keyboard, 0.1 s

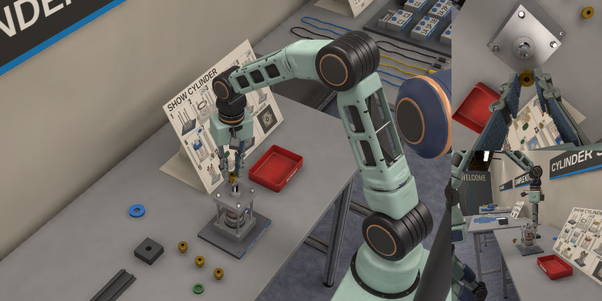R 7 1104 1130, 1 100 0, -94 0 -35, 23. Camera 1289, -1 67 74, 100 1 0

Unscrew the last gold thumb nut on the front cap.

> z10
